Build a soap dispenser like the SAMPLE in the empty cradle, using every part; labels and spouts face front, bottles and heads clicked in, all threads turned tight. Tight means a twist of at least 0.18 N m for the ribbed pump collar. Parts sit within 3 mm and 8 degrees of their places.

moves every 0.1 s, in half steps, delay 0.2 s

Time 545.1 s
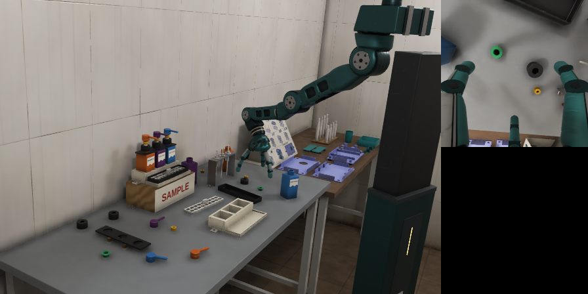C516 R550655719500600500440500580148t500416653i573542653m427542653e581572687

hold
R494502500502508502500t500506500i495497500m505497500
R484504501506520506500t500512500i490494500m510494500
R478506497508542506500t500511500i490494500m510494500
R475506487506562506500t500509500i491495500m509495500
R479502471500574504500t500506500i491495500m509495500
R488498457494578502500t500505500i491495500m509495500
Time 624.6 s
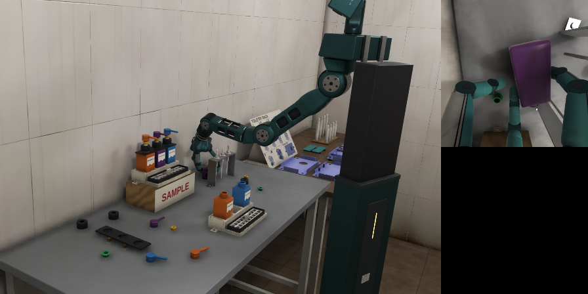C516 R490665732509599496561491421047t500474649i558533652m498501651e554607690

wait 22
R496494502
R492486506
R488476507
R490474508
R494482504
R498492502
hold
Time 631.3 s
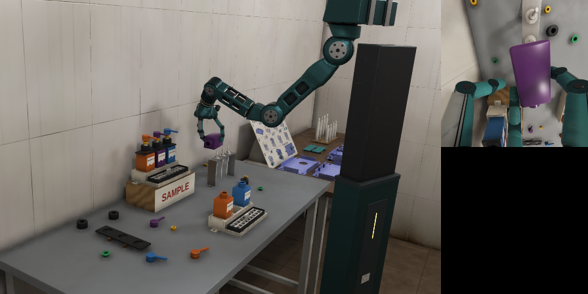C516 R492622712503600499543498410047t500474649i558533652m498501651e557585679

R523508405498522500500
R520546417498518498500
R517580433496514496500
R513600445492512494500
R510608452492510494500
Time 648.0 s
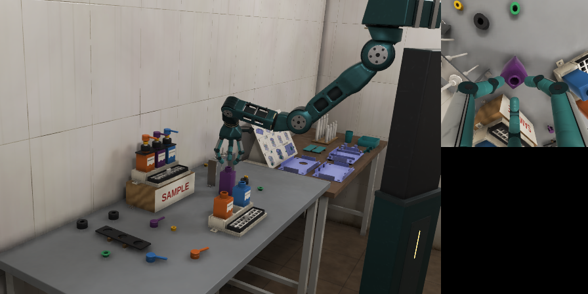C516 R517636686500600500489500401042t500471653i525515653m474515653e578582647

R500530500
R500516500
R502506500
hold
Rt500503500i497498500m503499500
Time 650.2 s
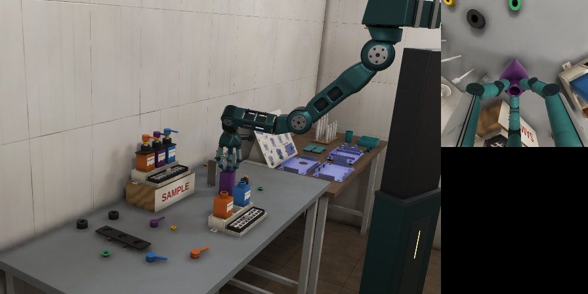C516 R517644686500600500488500401021t500482652i516509652m483510652e578582647

R497476474500538500500
R498480460500558500500
R496484450500572500500t500521489i473484481m527484482
R495488446498580500500t500524486i469483477m530483478
R489492447498582504500t500526484i467481473m533481474
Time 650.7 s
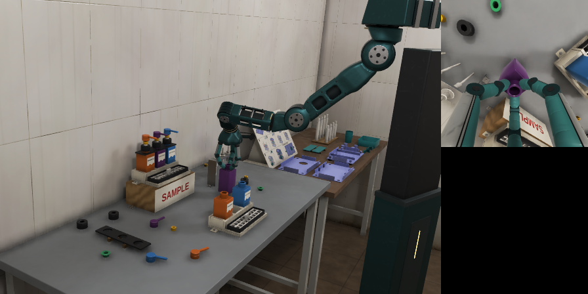C516 R517640681500600500463500407021t500482652i516509652m483510652e574579646

R480494449500580508500t500528483i465480472m535480473
R468496452497578514500
R460498454495578520500
R458498454493582522500
R458496452491586524500
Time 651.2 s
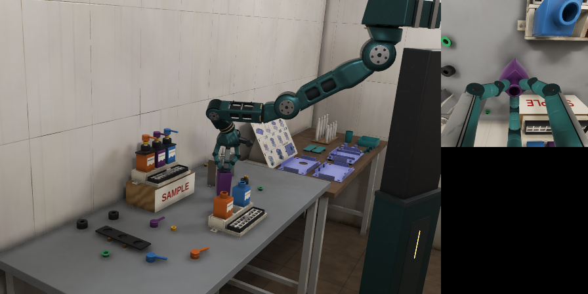C516 R512638667493600502410495456020t500482651i516509652m483510652e563567644

R454488454487588525500
R454480454485590527500
R464466450479592523500
R479458443473594517500
R501450436468592506500
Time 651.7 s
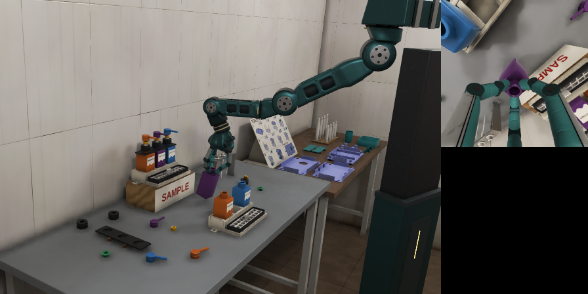C516 R500636654475596507410474534020t500482651i516509652m483510652e563566643

R521446431464588496500
R541446430467580486500
R557448431471572481500
R567452439479566477500
R571460449487560475500
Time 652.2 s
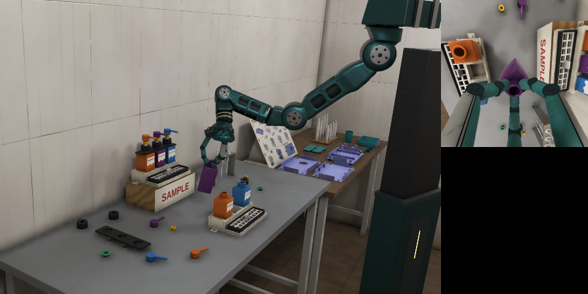C516 R502623637478598502466490594020t500482651i516509652m483510652e572578640

R564484463497550476500
R553514477503538480500
R529550489503522488500
R510574494
R502568500
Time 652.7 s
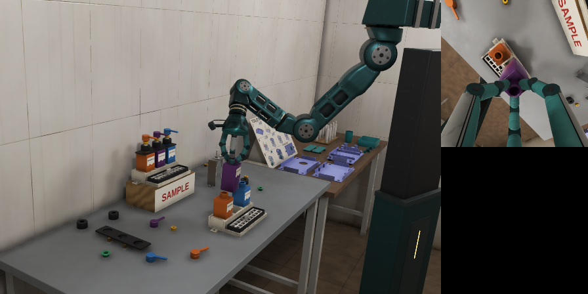C516 R519616625498600500515500599020t500482651i516509652m483510652e582587635

R500548502
R500522502
R500508500500502500500t500522487i471484479m529484479
R500500500t500519490i474486483m526486483
Ri474486483m526486483
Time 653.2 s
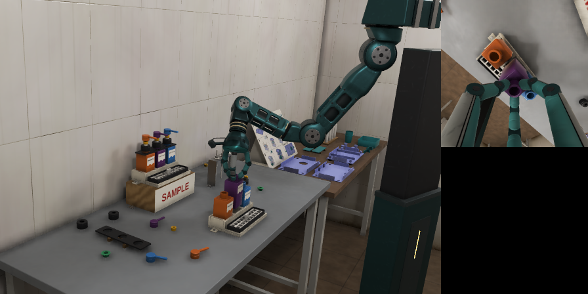C516 R520631624501600500518500598020t500482651i516509652m483510652e586591634

Ri474486483
R500508500500504502500
R502516500498508502500
R502522502
R500522502500502500500
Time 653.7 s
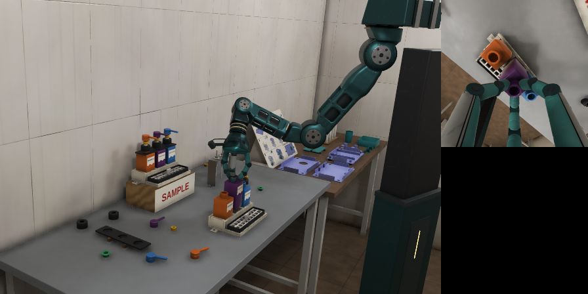C516 R520632624500600500521500598021t500482652i516509652m483510652e587591634

R500514500
Rt500521489i472485481m527485482
Rt500524486i469483477m531483478
Rt500526484i467481474m533481474
R502502500t500528483i465481472m535480473
R500518500
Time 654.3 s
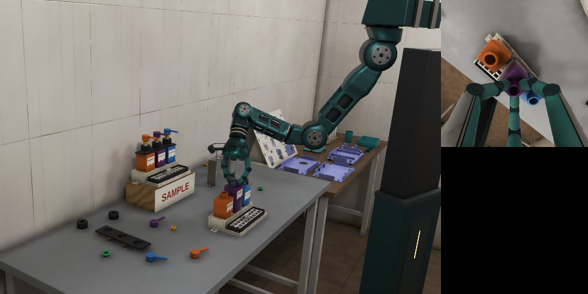C516 R520636624500600500523500597020t500482652i516509652m483510652e588592634

R500536500
R500538500
R500528500
R500522500
R502524500
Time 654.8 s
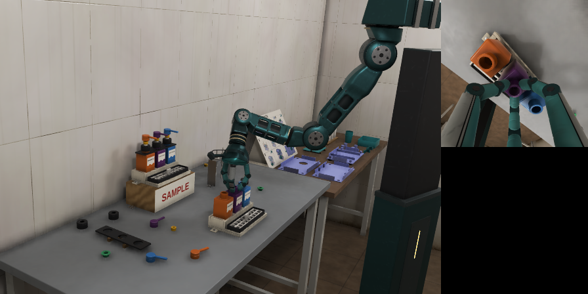C516 R520642624500600500523500597020t500482651i516509652m483510652e589593634

R502526500
R502522500
R502512500
R502504500
R502496500
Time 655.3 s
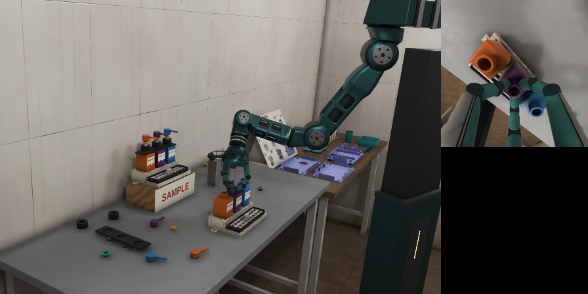C516 R520643624499600500523501597020t500482651i516509651m484510651e589593634

R502492500
R502490500
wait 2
R502492500t500515493i481489489m519489489
Rt500500499i499500500m501500500
Rt500499500i501500500m499500500
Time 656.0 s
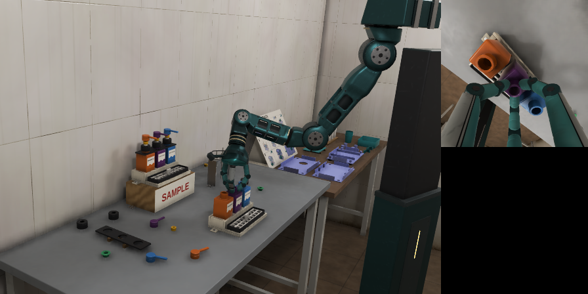C516 R520642624500600500523500597020t500482651i516509652m483510652e589593634

Rt500499500i501500500m499501500
Rt500499499i501500499m499501499
Rt500498499i501501499m498501499
Rt500494500i505503499m496503500
Rt500494501i506503500
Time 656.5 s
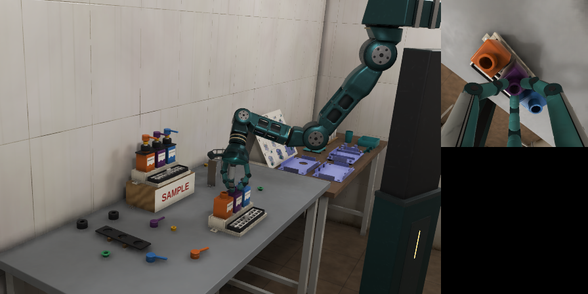C516 R520641624500600500523500597026t500479652i519511653m481511652e589593634

Rt500496501i504503500
hold
Rm499501500
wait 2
R500482500
R500462500t500496500i503502500m497502500
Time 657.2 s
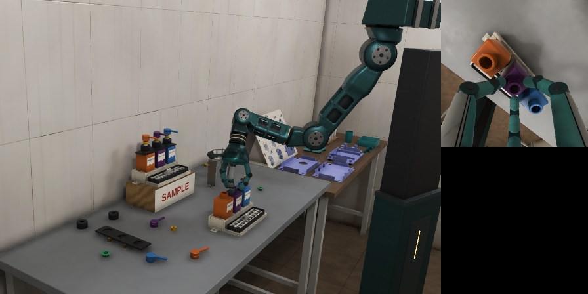C516 R520641624500600500523500597037t500473652i524514652m477513652e589593634

R500452500t500491500i508504500m492505500
R500456500t500486500i512507500m488507500
R500472500t500483500i515509500m485509500
Rt500488500
hold
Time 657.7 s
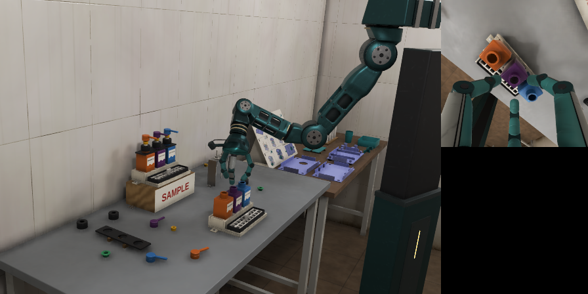C516 R520632624500600500523500597058t500462652i532519652m468518652e588592634

hold
hold
B499500503
B498500509
B498500517
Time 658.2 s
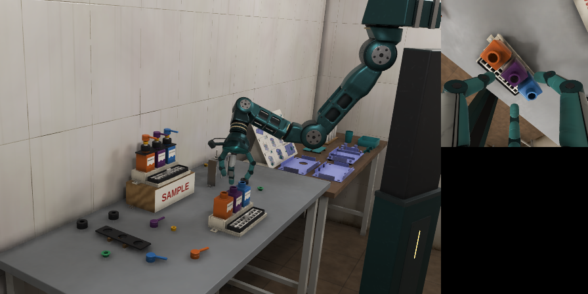C516 R520631624500600500523500597078t500453652i541524652m459524652e587592634

B497500525
R500500498 B496500531
B495500538
B494500544
B493500550
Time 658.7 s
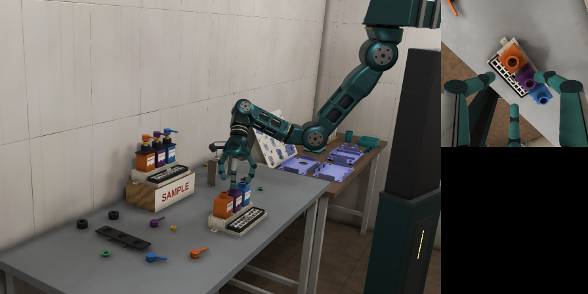C516 R521631613500600500515500599078t500453652i541524652m459524652e587592629

R502500498 B493500554
B492500560
B491499565
B491499570
B491499573
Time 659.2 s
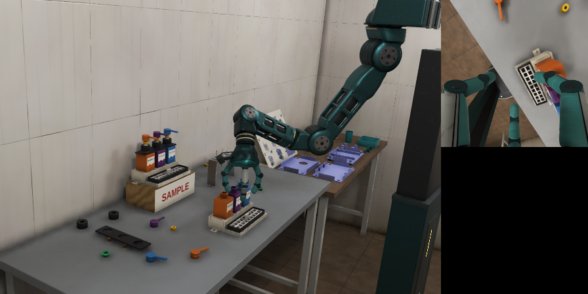C516 R526631585500600500495500600078t500453652i541524652m459524652e588592615

B490499576
B489499580
B489499582
R502498498 B489499583
B488499585
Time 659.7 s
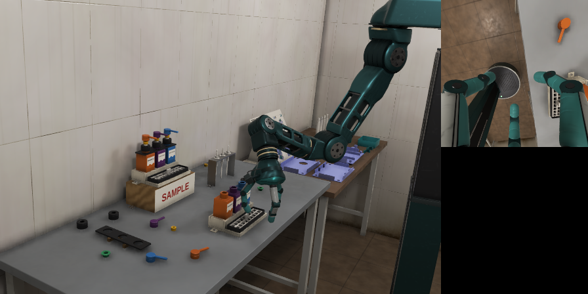C516 R542631549500600500467500594078t500453652i541524652m459524652e593592596

B488499586
B488499586
B489499586
B489499584
B489499583
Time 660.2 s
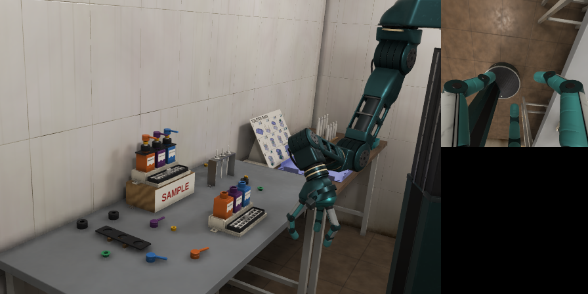C516 R572631516500600500439500579078t500453652i541524652m459524652e605592576

B489499580
B490499577
B490499574
B491499570
B491499566
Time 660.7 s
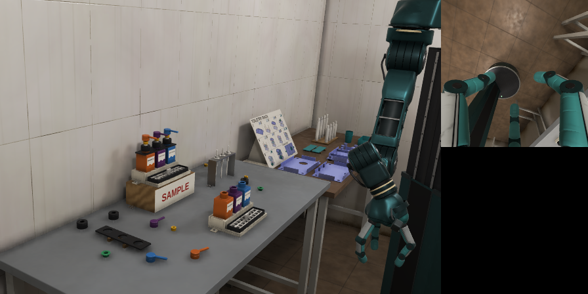C516 R609631494500600500418500557078t500453652i541524652m459524652e622592562

R498500502 B492499562
B492499556
B493499550
B494499545
R498500500 B495499539
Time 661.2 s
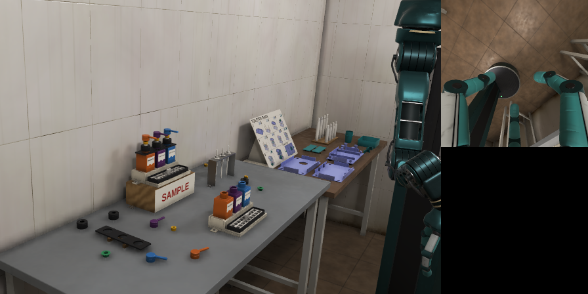C516 R640631486500600500407500537078t500453652i541524652m459524652e638592555

B496499532
B497499525
B498499519
R498500500 B498499513
B500500506
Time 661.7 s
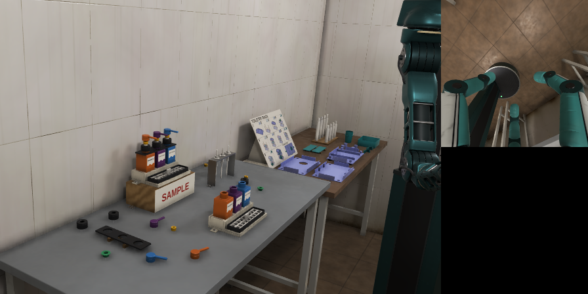C516 R657631485500600500403500525078t500453652i541524652m459524652e648592552

B505500498
R498500500 B513499491
B523499485
B534499481
B544499477
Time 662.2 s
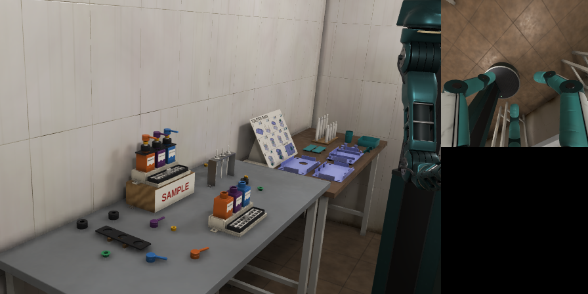C516 R654631484500600500403500526078t500453652i541524652m459524652e647592551

R492502498 B551499471
B557498465
B563498460
B566498458
B568497456
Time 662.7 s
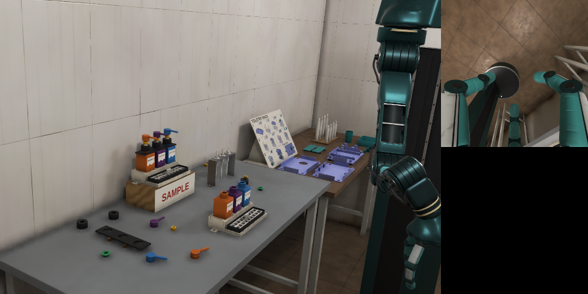C516 R617631472500600500407500537078t500453652i541524652m459524652e620592541

B568497455
B567497457
B564498459
R502498502 B560498462
B554498465
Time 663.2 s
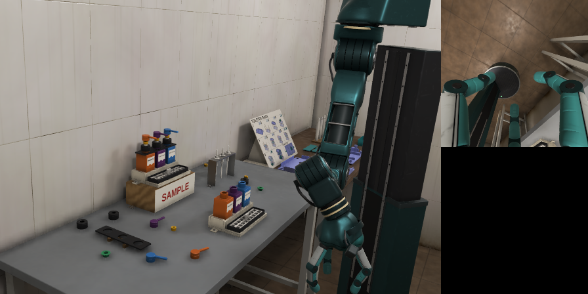C516 R563631464500600500414500552078t500453652i541524652m459524652e579592532

B546498469
B537499476
B528499484
R508498500 B519500490
B508500496
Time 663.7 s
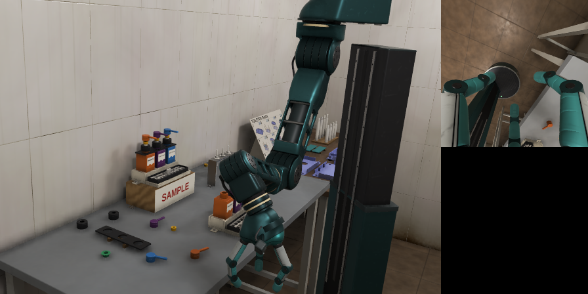C516 R525632464501600500421501561078t500453652i541524652m459524652e547592530

hold
hold
hold
hold
hold
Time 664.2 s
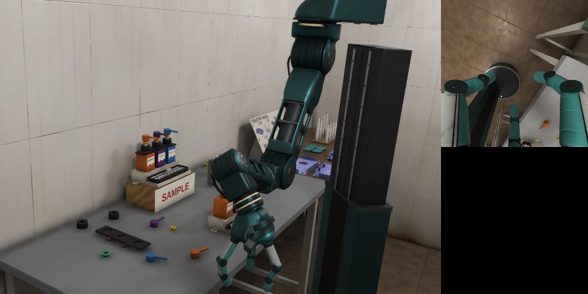C516 R523631464500600500422500562078t500453652i541524652m459524652e542592529

hold
hold
hold
hold
R500508500e500508500
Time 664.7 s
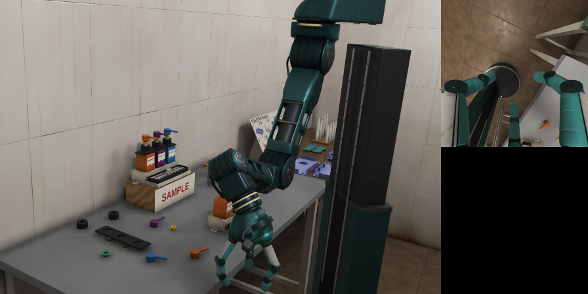C516 R522631464500600500422500562078t500453652i541524652m459524652e542592529

R498524500e500524500
R498542500e500538500
R500550500e502544502
R500550500e502544502
R500542500e500542500
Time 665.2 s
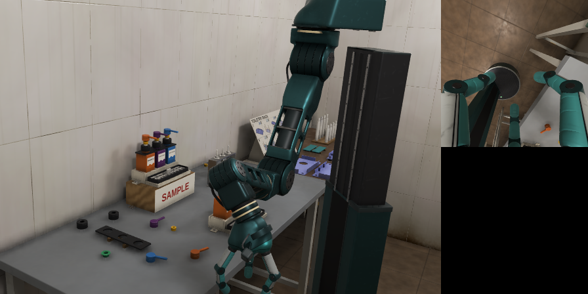C516 R522638464500600500422500562078t500453652i541524652m459524652e542596529

R500528500e498540498
R500512500
R500502500
hold
hold
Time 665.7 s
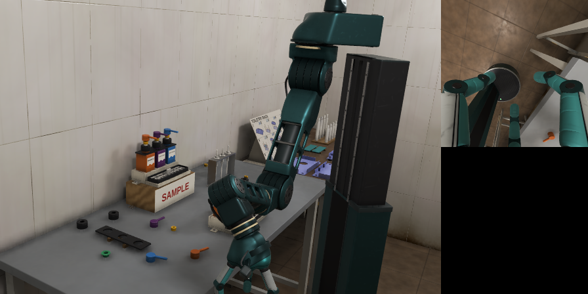C516 R522646464500600500422500562078t500453652i541524652m459524652e542606529

hold
R487502515500506500500
R472504535500512500500
R453508562500522500500
R436510583500530500500
R427510595500536500500
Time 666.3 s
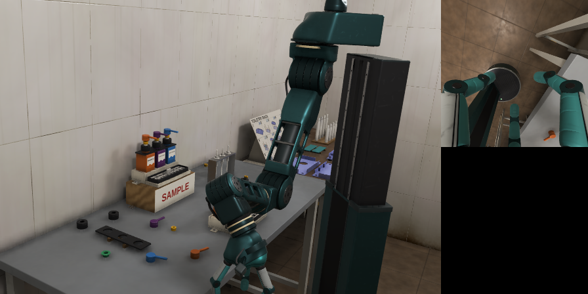C516 R519646467500600500425500566078t500453652i541524652m459524652e541607532

R425510596500540500500
R423512596502542500500
R423514598502542500500
R423512598502542500500
R423512598502542500500
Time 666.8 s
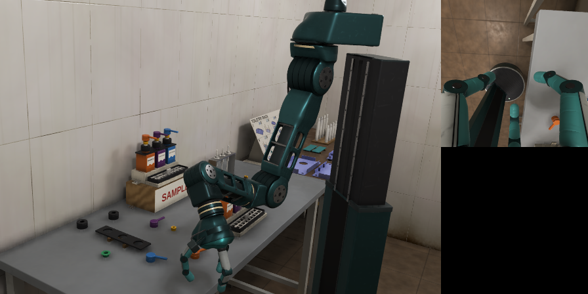C516 R500649492501600499450501587078t500453652i541524652m459524652e540612547

R423510596502542502500
R423512596502542502500
R423512598502542502500
R423512596502542502500
R423512596500540500500
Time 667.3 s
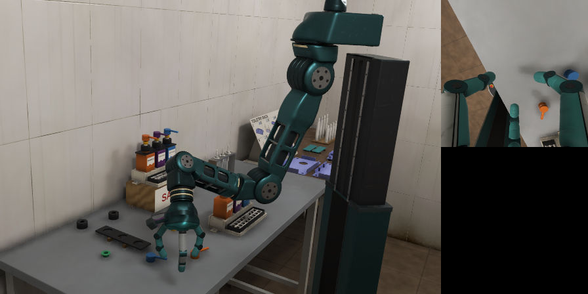C516 R480652518501600499488501599078t500453652i541524652m459524652e537613557

R423512596500538500500
R423510596502536502500
R423510596502536502500
R423510598502534502500
R425512594502532500500
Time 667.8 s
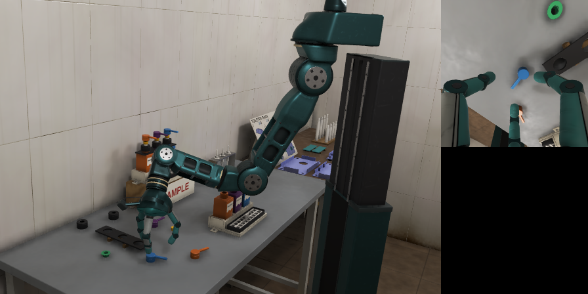C516 R459655544501600499524501597078t500453652i541524652m459524652e528610566

R430516589502528500500
R438520577500524502500
R459522552500516502500
R479520525502508502500
R492512508
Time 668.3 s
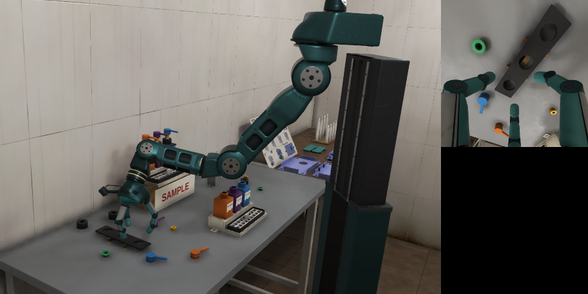C516 R440659569501600499550500586078t500453652i541524652m459524652e514601575

R498504500
hold
hold
R483492511
R469488521
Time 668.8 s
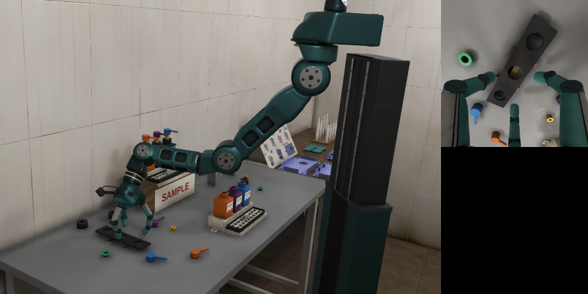C516 R438662572500600500554500584078t500453652i541524652m459524652e512599577

R467494520
R475506517
R486506509
hold
hold
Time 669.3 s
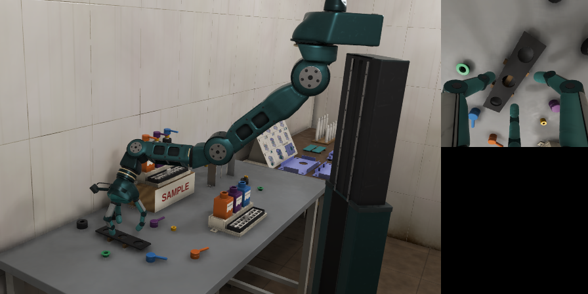C516 R431661576500600500553500585078t500453652i541524652m459524652e505592579

hold
R500514500
R498528500
R498532500
R500526498
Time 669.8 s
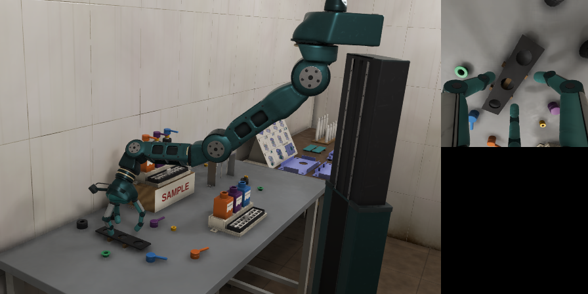C516 R431663577500600500553500585078t500453652i541524652m459524652e503591579

R500514498
hold
R500500500
Rt500503500i498499500m502499500
Rt500505500i496498500m504498500
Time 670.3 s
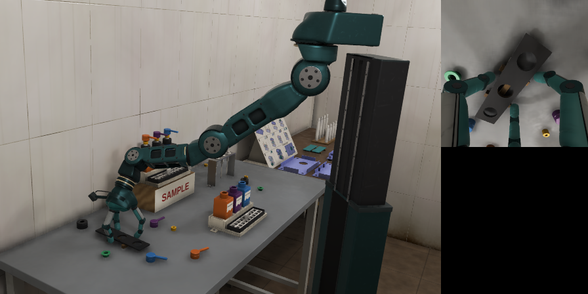C516 R431668576500600500553500585078t500453652i541524652m459524652e501588580

Rt500505500
Rt500505500i496498500m504498500
Rt500505500i496498500m504498500
Rt500499500i496498500m504498500
Rt500499500i496498500m500500501
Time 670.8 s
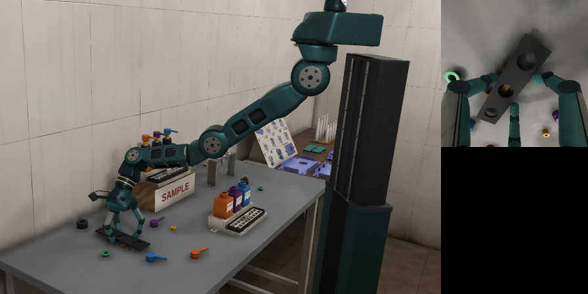C516 R431668577500600500553500585069t500458652i538522652m463521652e501588580

Ri496498500m499500500
Ri496498500
Rt500503499m504498499
Rt500506499i495497499m507496499
Rm507496499
Rt500506499
Ri496497499
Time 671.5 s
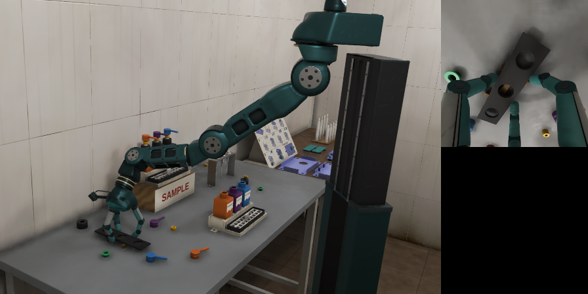C516 R431668577500600500553500585063t500458652i533519652m466520652e501588580

Ri496497499
R502498500i496497499m503498499
R508488502500502500500
R520478507500506500500
R539468512500512500500i497496499m503497499
R557464517500514500500i497496499m503497499
R569460519500518500500i497496499m503497499
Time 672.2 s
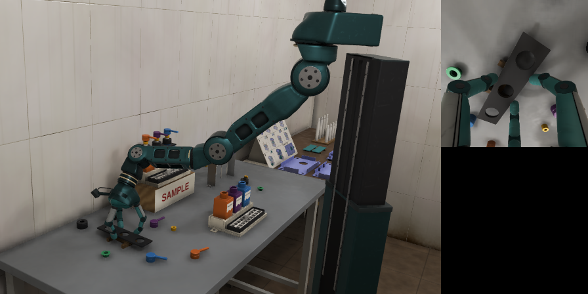C516 R433665577500600500556500583062t500458652i533519652m467519652e505593579

R583454524500524500500i497496499m503497499
R597450529500528498500i497496499m503497499
R605450531500530498500i497496499m503497499
R609448531500532498500i497496499m502497499
R609448531500534498500i498496499m502497499
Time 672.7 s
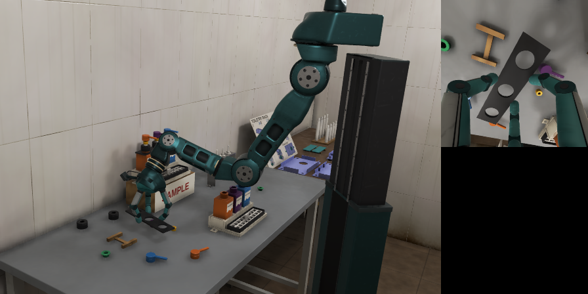C516 R455653584499600500572501570062t500458652i533519652m467519652e527609578

R607448531500536498500i498496499m502497500
R607448531500538498500i498495499m502497500
R607448533500540496500i498495499m502497500
R606450535498542496500i498495499m502497499
R602456539498546498500i498495499m502497499
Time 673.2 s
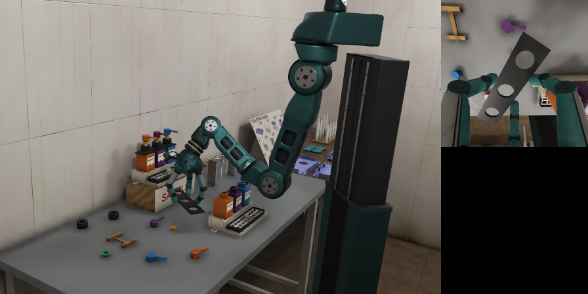C516 R484638592498600500590501543062t500458652i533519652m467519652e549617575

R595470555500554498500i498496499m502496499
R589488570500562496500i498496499m502496499
R580504586500568496500i498496499m502496499
R572516594500570498500i498496499m502496499
R566524591500564498500i498496499m501496499
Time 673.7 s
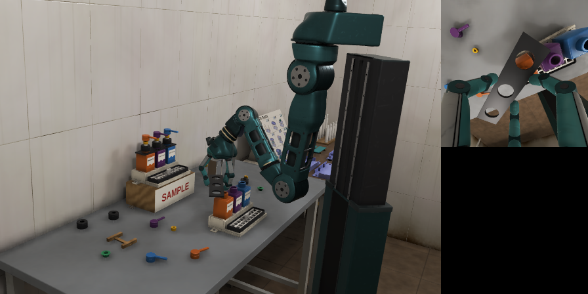C516 R509630606499600499600501495062t500458652i533519652m467519652e561618572

R556526579502554498500i498496500m501496500
R539526554502536498500i498496500m501496500
R521524527502518498500i498496500m501496500
R508516510502508498500i498496499m502496499
Ri498496499m502496499
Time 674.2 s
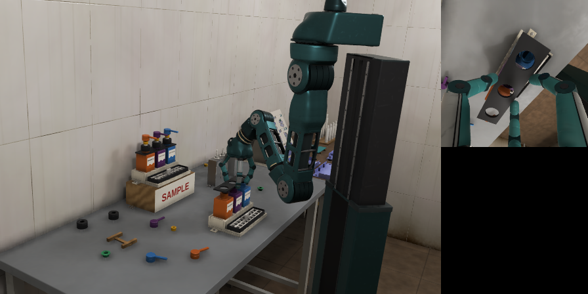C516 R524636625499600499587500451062t500458652i533519652m467519652e564619570

R498500502i498496499m502496499
Ri498496499m501496499
Ri498496499m501496499
Ri498496499m501496500
R500504500i498496499m501496500
R502510498i498496499m501496500
